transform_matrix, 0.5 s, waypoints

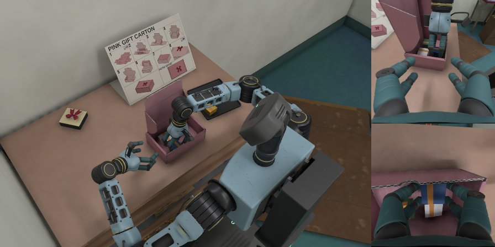R 438 31 847, 1 17 -98, 7 98 17, 42, tips 19 -28 131, 19 29 131, -19 29 131, -19 -29 131. L 440 178 930, 9 -88 -47, -99 -11 0, 66, tips 18 41 131, 19 -41 131, -19 -40 131, -19 41 131. Base. Camera -181 576 2072, 43 -43 -79, -69 -73 2
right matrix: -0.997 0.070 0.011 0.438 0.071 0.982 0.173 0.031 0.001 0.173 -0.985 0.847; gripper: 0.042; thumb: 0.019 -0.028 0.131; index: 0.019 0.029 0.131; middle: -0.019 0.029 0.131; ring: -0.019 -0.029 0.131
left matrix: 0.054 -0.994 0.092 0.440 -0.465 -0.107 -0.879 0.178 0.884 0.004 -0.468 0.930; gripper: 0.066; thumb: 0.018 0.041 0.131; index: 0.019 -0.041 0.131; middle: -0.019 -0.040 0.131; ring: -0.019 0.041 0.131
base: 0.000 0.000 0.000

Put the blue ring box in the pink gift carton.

right matrix: -0.998 0.069 0.012 0.438 0.070 0.984 0.162 0.033 0.000 0.162 -0.987 0.830; gripper: 0.027; thumb: 0.019 -0.021 0.129; index: 0.019 0.017 0.128; middle: -0.019 0.016 0.128; ring: -0.019 -0.016 0.128
left matrix: 0.053 -0.994 0.092 0.440 -0.465 -0.107 -0.879 0.178 0.884 0.004 -0.468 0.930; middle: -0.019 -0.041 0.131
